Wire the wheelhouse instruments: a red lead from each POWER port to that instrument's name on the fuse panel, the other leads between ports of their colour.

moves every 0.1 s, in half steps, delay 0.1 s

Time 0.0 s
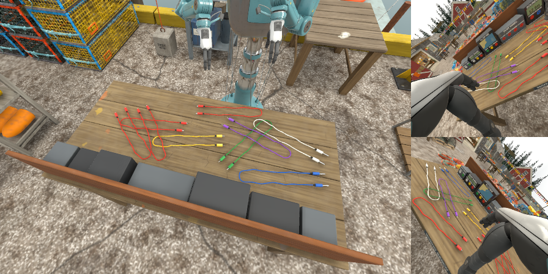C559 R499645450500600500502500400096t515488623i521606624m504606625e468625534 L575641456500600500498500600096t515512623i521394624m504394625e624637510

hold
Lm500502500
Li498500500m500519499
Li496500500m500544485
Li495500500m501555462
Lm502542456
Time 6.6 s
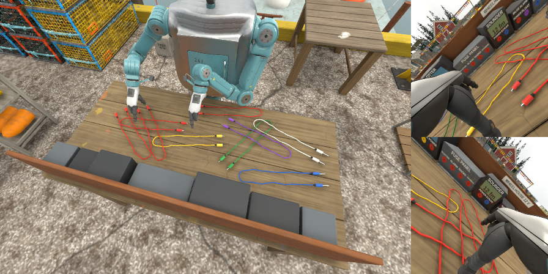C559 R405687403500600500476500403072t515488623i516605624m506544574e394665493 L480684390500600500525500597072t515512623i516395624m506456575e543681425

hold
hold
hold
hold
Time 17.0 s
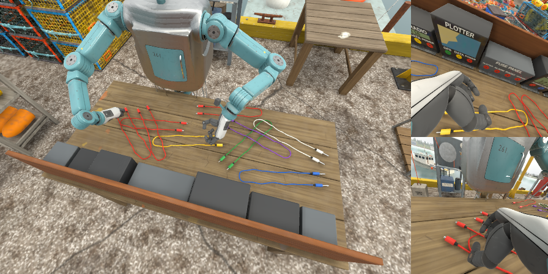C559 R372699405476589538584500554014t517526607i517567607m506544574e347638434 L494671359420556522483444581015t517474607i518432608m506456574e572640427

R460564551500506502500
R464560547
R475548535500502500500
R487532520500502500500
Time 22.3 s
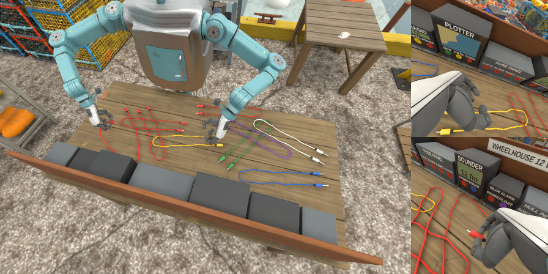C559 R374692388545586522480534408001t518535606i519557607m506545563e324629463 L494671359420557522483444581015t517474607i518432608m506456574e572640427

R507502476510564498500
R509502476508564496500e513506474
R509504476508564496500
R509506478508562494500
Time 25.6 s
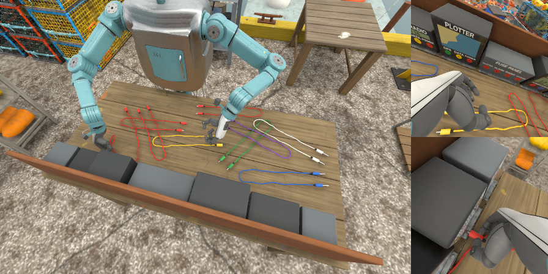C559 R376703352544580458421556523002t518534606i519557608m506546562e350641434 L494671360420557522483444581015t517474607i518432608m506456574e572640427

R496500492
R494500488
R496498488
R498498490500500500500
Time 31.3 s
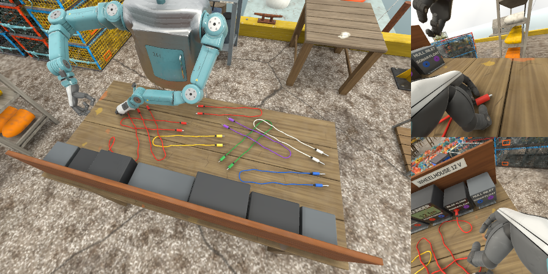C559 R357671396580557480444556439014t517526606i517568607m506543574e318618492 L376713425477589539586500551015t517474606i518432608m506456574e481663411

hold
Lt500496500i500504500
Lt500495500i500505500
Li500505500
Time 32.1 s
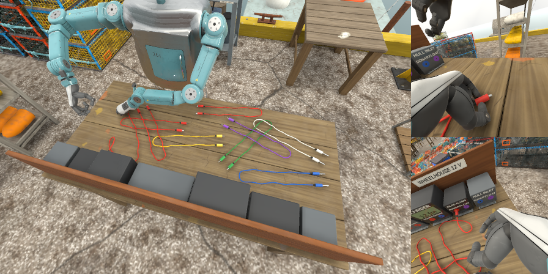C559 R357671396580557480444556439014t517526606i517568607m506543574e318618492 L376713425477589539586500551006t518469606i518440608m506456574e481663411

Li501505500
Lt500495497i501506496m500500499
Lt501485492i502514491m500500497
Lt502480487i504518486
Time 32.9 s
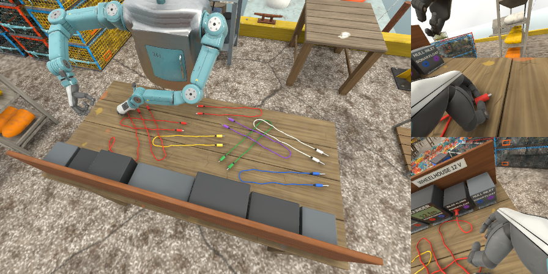C559 R357671396580557480444556439014t517526606i517568607m506543574e318618492 L376713425477589539586500551001t518465605i519443607m506456570e481663411

L502456496m500500497
L504442494
L504444494i502512493m500500497e501468468
L502458496e499464466
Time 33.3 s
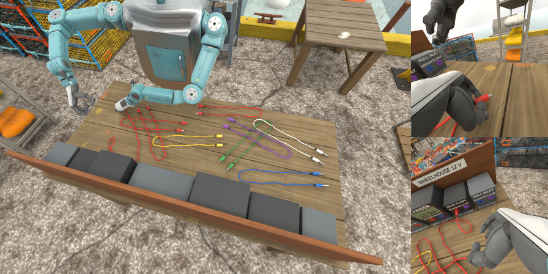C559 R357671396580557480444556439014t517526606i517568607m506543574e318618492 L377703424476589539586501551001t518466606i518443608m506456566e482659406

L502478496m500500497
hold
hold
hold
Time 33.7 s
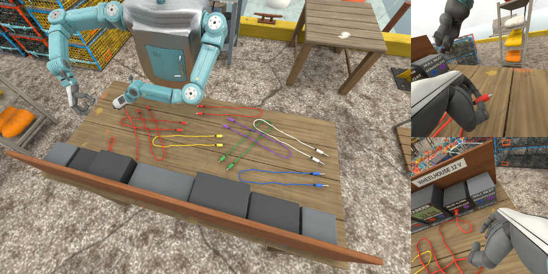C559 R357671396580557480444556439014t517526606i517568607m506543574e318618492 L377699424477589539586500551001t518466606i518443608m506456563e482657404

L516494487502488496500
L535486469504474494500
L560478450506456492500
L576472437508442488500
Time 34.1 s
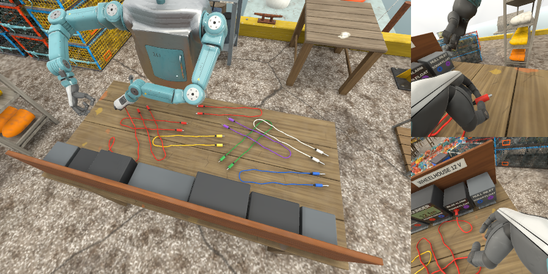C559 R357671396580557480444556439014t517526606i517568607m506543574e318618492 L384696418473589537576496565001t518466606i518443608m506456563e488659403

L586468429510436486500t502489495i503513492m500499500e556506488
L587468427512436488500t501486493i503515490e553500486
L587474427512436490500t502484491i504517488e550500490
L587482427514436490500t502482490i504519487
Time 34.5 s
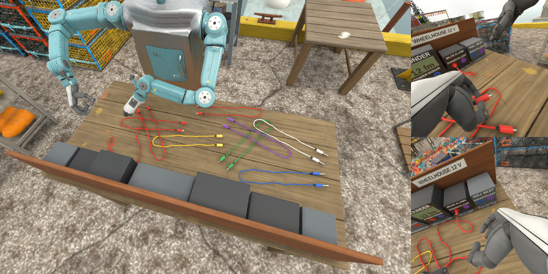C559 R357671396580557480444556439014t517526606i517568607m506543574e318618492 L399691404465589531543486589001t518466606i519443608m506455563e500660400

L586490429516436493500t503479488i505520485
L586498429516436495500t503477486i505522483
L586502429516436495500
L587502427516436497500e542502501
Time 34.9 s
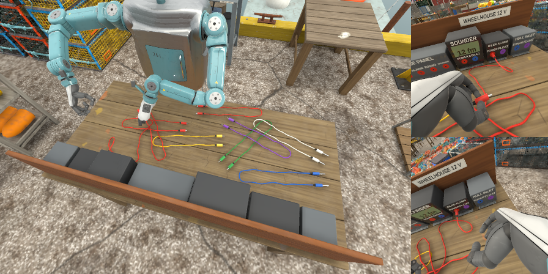C559 R357671396580557480444556439014t517526606i517568607m506543574e318618492 L418689389456587522497474596001t518465606i519444608m506455563e509662401

L584502429516436501500e542500501
L584502429516436503500t503479487i505521485m500500499e540502505
L584504429516436505500t503481489i504519487e538504509
L584508429514436506500t502485492i503516490e536504511
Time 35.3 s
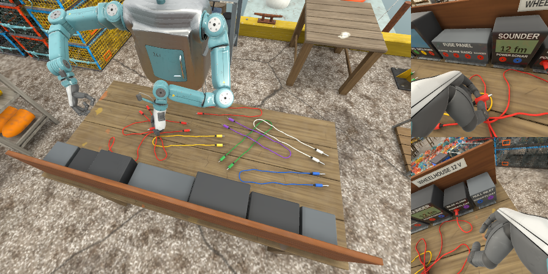C559 R357671396580557480444556439014t517526606i517568607m506543574e318618492 L435689373447584510455462581001t518465606i519444608m506455563e518662402

L584516429514438506500t502483490i504517488e534504513
L584522429512438508500t502481489i504519486e530506513
L584524429510436510500t503478487i505521484e528506513
L580526429508438512500t503478486i505522483e522504511
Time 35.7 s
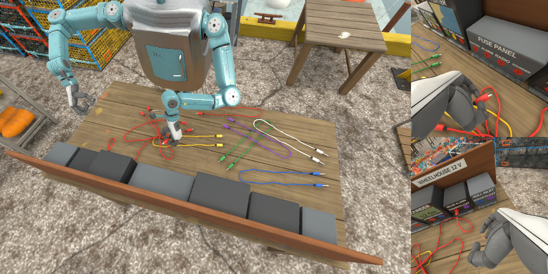C559 R357671396580557480444556439014t517526606i517568607m506543574e318618492 L455693355441580489425450543001t518465606i519444608m506455562e525663405

L566532428506448510500
L548538430504460508500
L520538435502476504500
L500532438
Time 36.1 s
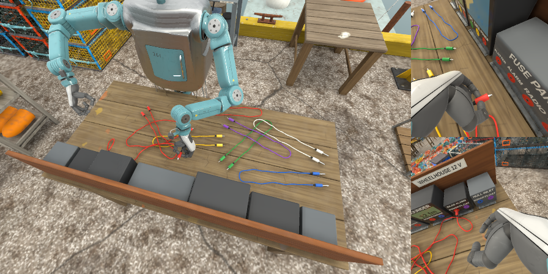C559 R357671396580557480444556439014t517526606i517568607m506543574e318618492 L466699341441577475419444518001t518465606i519444608m506455562e525663405

L492520452
L493508466
L495502482t503479487i505521484
Lt503483491i504518488m500499499
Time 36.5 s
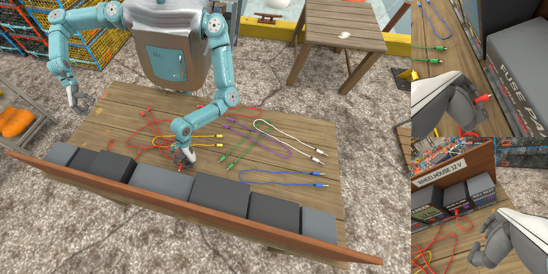C559 R357671396580557480444556439014t517526606i517568607m506543574e318618492 L465703332441577474419444517001t518465606i519444608m506455562e520661402

Lt502487494i503514491m500499498
Lt501491495i502511493m500499499
hold
L498498498502500500500t501490495m500501501
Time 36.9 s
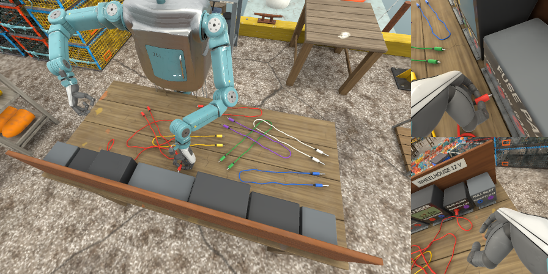C559 R357671396580557480444556439014t517526606i517568607m506543574e318618492 L464703332442577474419444517002t518466606i518443608m506454561e520662402

L496498496506502498500
L494496490510504498500
L492498486512504498500
L493498484508502498500
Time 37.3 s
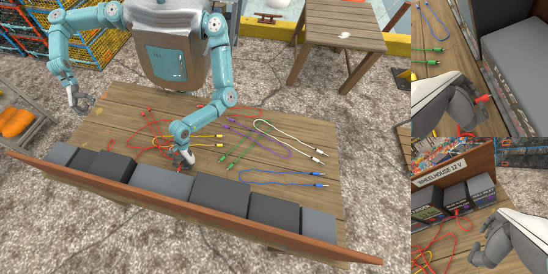C559 R357671396580557480444556439014t517526606i517568607m506543574e318618492 L464703330442579479419444516002t518466606i519443608m506455562e516659399

L496498488504502498500
L498498494
hold
hold
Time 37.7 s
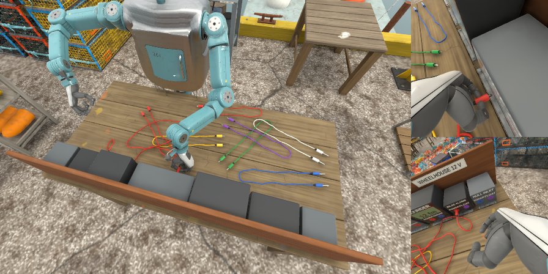C559 R357671396580557480444556439014t517526606i517568607m506543574e318618492 L463703328442580482418444515002t518466606i519443608m506455562e514657398

L500498498
L500498494
L498498490
L496498486
L496500488
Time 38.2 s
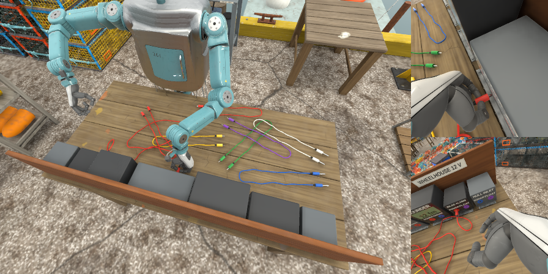C559 R357671396580557480444556439014t517526606i517568607m506543574e318618492 L463702326442580482418444515002t518466606i519443608m506455562e513656397

L496500490
Lt502488494i503514491m500500501
Lt502485493i503516490
Lt503483491i504518488
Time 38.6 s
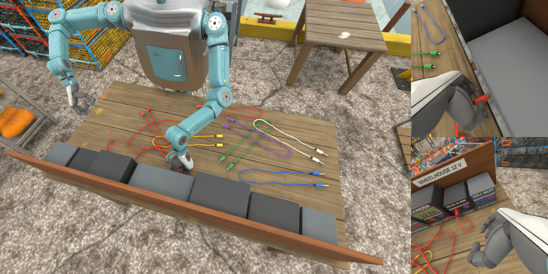C559 R357671396580557480444556439014t517526606i517568607m506543574e318618492 L463702326442580482418444515001t517466606i519443608m506455562e512656397

Lt503481490i504520486
Lt504479488i505522484
Lt504478487i505522483
L496498494
L494498490498498500500
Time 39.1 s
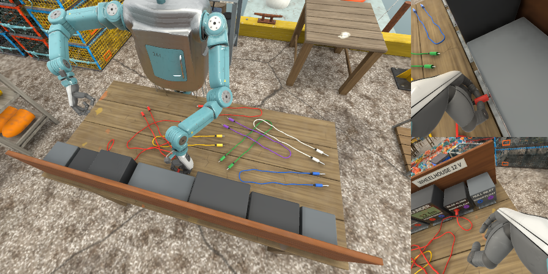C559 R357671396580557480444556439014t517526606i517568607m506543574e318618492 L463702326443580482418444514001t517465606i519443607m506455562e512656397

L492498486494498502500
L489498480492496502500
L487496476492496502500
L487496476494498502500t505478486i505522484
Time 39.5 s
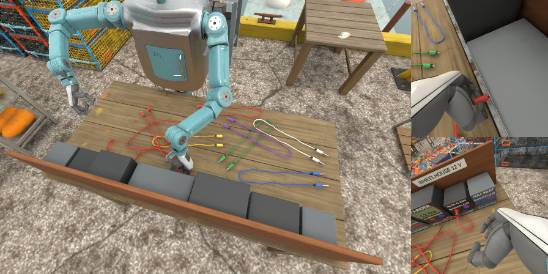C559 R357671396580557480444556439014t517526606i517568607m506543574e318618492 L462703324443579477418445514001t515465605i518443608m506455562e511656397

L489494480496500502500
L491492484496500502500
hold
hold
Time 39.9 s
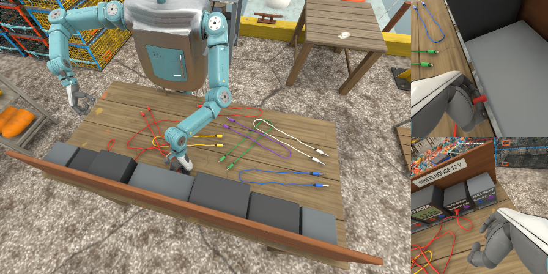C559 R357671396580557480444556439014t517526606i517568607m506543574e318618492 L462703323443578476418444514000t514464605i518443608m506455562e511656397

L496496494t503488494i502513493
L500498502t500501500i500501500
L500498502i499500500
L500500498t499502500i496499499
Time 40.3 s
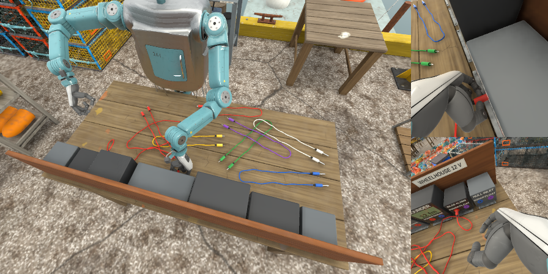C559 R357671396580557480444556439014t517526606i517568607m506543574e317618492 L462703324442578475418444514002t515465605i521441609m506455562e512657398

Lt500502500i499499499
L500498502t500503500i499498499
L500492504t500509501i498491499m500501504e510496496
L502484510t502508502i498491499m500501506
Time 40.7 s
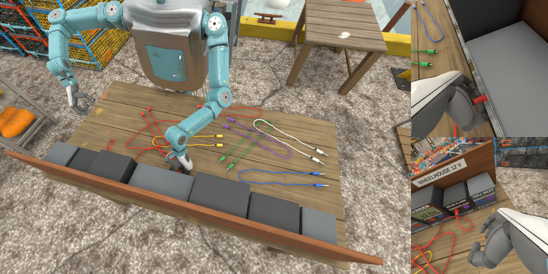C559 R357671396580557480444556439014t517526606i517568607m506543574e318618492 L462703324442578476418444515006t514468605i518439608m506455563e513657397

L503468524t502504501m500500506
L505458538500504498500t502500500i500499500m500500506
L498460550498520496500m500500506
L488470560496536492500
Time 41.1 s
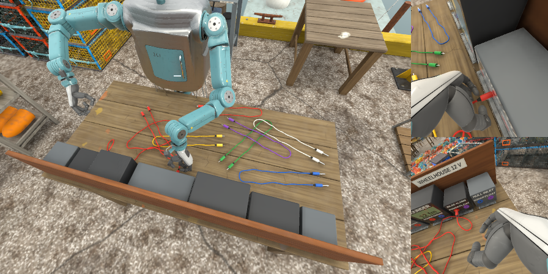C559 R357671396580557480444556439014t517526606i517568607m506543574e317618492 L462696330442578477418445517015t516474607i517431607m506456570e518658399

L478486565494554488500
L470496563490566486500
L466504565488570488500e534500509
L466504565486570490500
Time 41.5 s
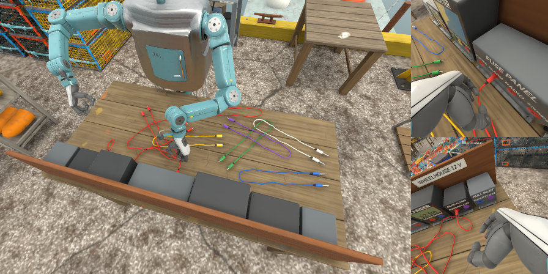C559 R357671396580557480444556439014t517526606i517568607m506543574e317618492 L457693344444583495428454552015t517474606i517432607m506456574e525659401

L468502565486570492500
L466500565484572493500
L466500565484572495500
L466500563482570497500
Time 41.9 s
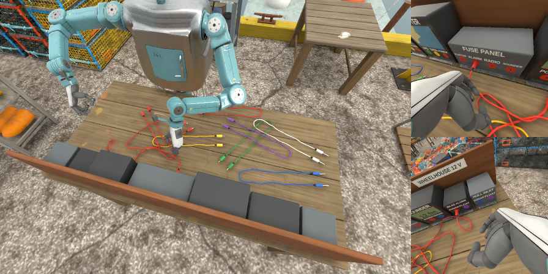C559 R357671396580557480444556439014t517526606i517568607m506543574e318618492 L449694361453587515469468589015t517474606i517432607m506456574e531659403

L466500563482570501500e528490505
L466500565484572503500
L466500565484572505500
L466502563484570507500
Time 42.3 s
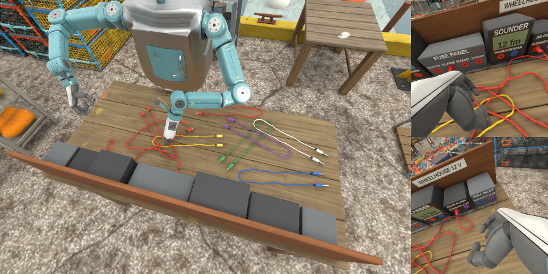C559 R357671396580557480444556439014t517526606i517568607m506543574e318618492 L443694373462589524512479597015t517474606i517432607m506456574e536657404

L464506565486570510500
L464506565488572512500
L466508565490572514500
L468508561492568514500
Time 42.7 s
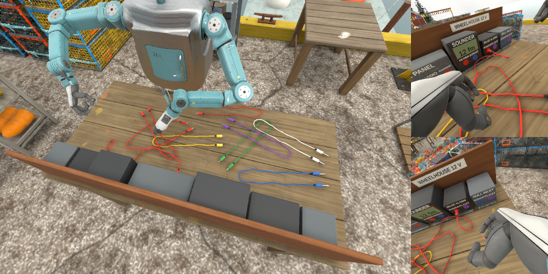C559 R357671396580557480444556439014t517526606i517568607m506543574e318618492 L436695387471590533561491579015t517474606i517432607m506456574e537656404

L472506549494554512500e492488486
L481504531496538510500
L491502516498520506500
hold
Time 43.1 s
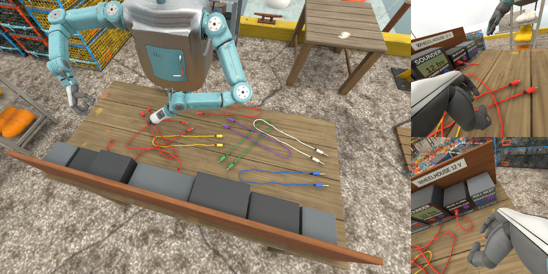C559 R357671396580557480444556439014t517526606i517568607m506543574e318618492 L431696397476589538585500552015t517474606i517432607m506456574e536654402

hold
L500500500
hold
B500496500
B500484500
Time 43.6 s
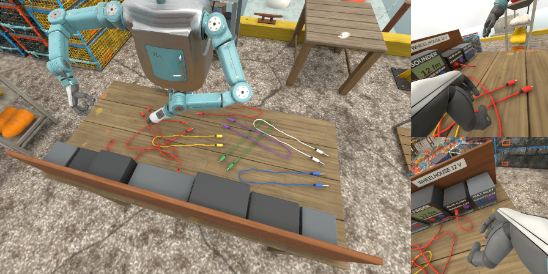C559 R356671396580557480444556439014t517526606i517568607m506543574e317618492 L430696397476589538585501552015t517474606i517432607m506456574e535654402

B499468500
B499458500
B499459500
B499469500
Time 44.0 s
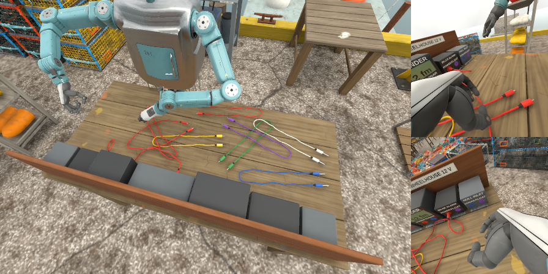C559 R340672400580557480445556439014t517526606i517568607m506543574e302618496 L415696402476589538585500552015t517474606i517432607m506456574e520655406

B500485500
hold
hold
hold
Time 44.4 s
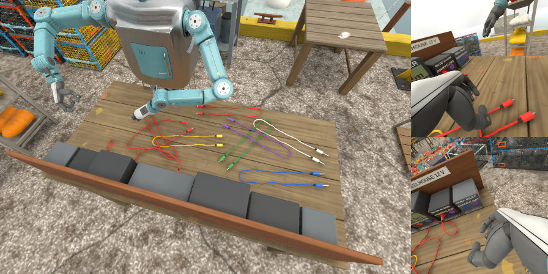C559 R338671401580557480444556439014t517526606i517568607m506543574e298618497 L412696403476589538585500552015t517474606i517432607m506456574e516654407

hold
hold
hold
L494512510t501499500i500501500
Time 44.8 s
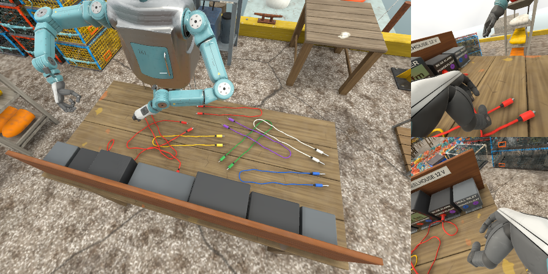C559 R338671401580557480444556439014t517526606i517568607m506543574e298618497 L412696403476589538585500552015t517474606i517432607m506456574e516654407

L485524522t500498499i500502499
L477542535t501491497i501509497m500500498
L472554545t500499500i500502500m500500501
L475554543500498500500t501492498i501507498m500500499
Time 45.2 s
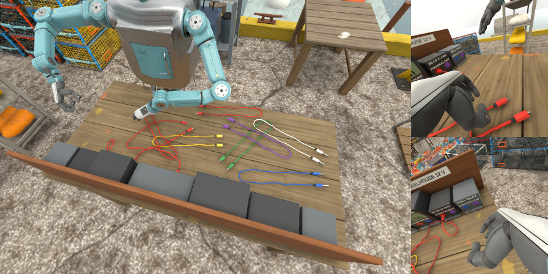C559 R338671401580557480444556439014t517526606i517568607m506543574e298618497 L407706411476589539585500552007t517469605i518437606m506456573e512660411

L479544535t500503502i499497502m500500502
L485534526m500500501
L489522516
L494512510
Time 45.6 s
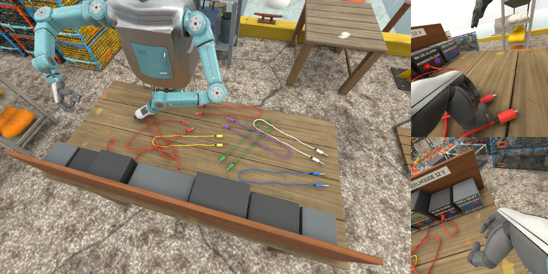C559 R338671401580557480444556439014t517526606i517568607m506543574e298618497 L404712415476589538585500553010t517471606i517435608m506456574e509666415

L496506508t500501500
L496502506t500501500
hold
L500500500
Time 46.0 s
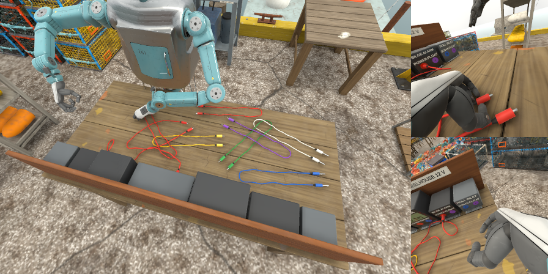C559 R338671401580557480444556439014t517526606i517568607m506543574e298618497 L403712416476589538585500553011t517472606i517435608m506456574e508666415

hold
hold
Lt500495500i500505500
hold
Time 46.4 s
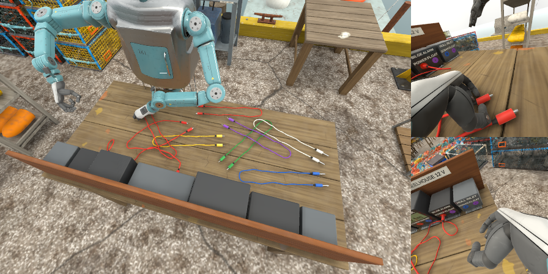C559 R338671401580557480444556439014t517526606i517568607m506543574e298618497 L403712416476589538585500553008t517470607i518437608m506456574e508666415

Li501505500
Li501505500
Lt500498500i501505500
Lt500499500i500501500
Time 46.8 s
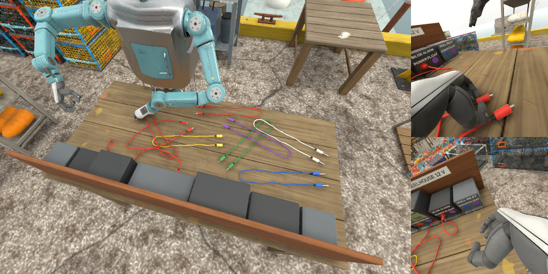C559 R338671401580557480444556439014t517526606i517568607m506543574e298618497 L403712416476589538585500553004t518468607i519442608m506456574e508666415

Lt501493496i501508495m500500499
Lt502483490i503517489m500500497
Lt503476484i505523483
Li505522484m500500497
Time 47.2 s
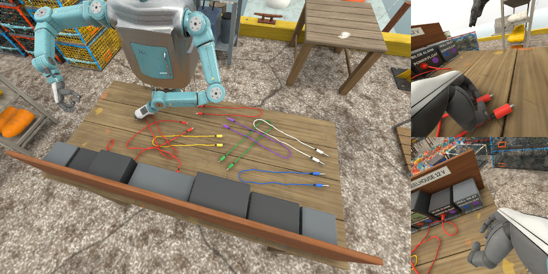C559 R338671401580557480444556439014t517526606i517568607m506543574e298618497 L403712416476589538585500553001t518466606i519443608m507456572e508666415

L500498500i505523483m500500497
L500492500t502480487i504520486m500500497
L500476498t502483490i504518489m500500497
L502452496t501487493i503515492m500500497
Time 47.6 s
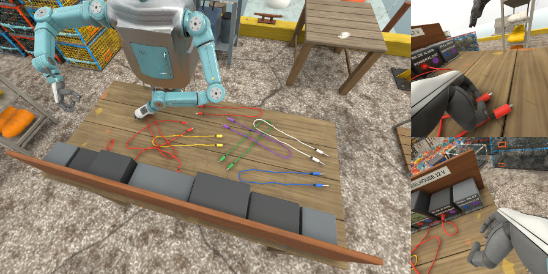C559 R338671401580557480444556439014t517526606i517568607m506543574e298618497 L403709416476589538585500553000t518465606i518443608m507456568e509666415

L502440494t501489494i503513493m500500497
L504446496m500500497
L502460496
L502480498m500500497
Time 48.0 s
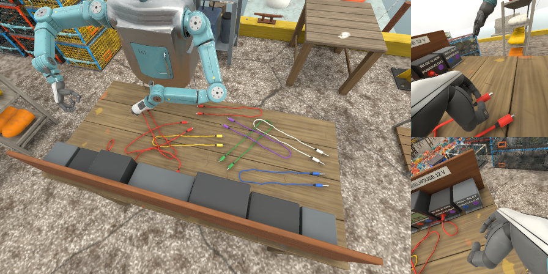C559 R338671401580557480444556439014t517526606i517568607m506543574e298618497 L404699415476589538585501553001t518465606i518443609m507456565e509663412

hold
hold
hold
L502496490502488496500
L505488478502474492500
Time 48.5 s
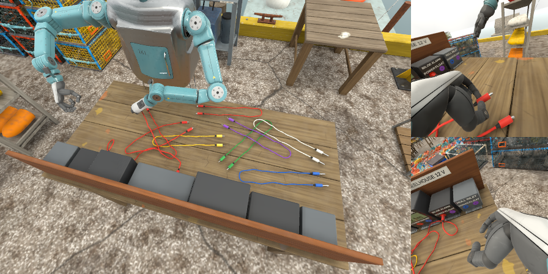C559 R338671401580557480444556439014t517526606i517568607m506543574e298618497 L404698415476589538584500554001t518466606i518443609m507456563e509663412

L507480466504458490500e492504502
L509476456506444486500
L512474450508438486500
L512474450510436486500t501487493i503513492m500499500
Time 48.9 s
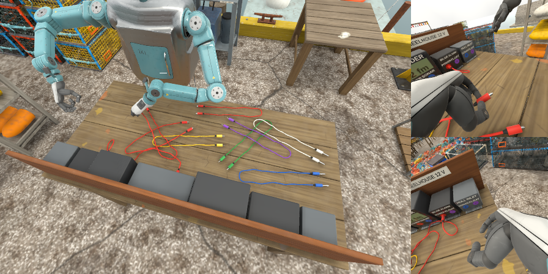C559 R338671401580557480444556439014t517526606i517568607m506543574e298618497 L406694407471590533562491578001t518466606i518443609m507456563e506664412

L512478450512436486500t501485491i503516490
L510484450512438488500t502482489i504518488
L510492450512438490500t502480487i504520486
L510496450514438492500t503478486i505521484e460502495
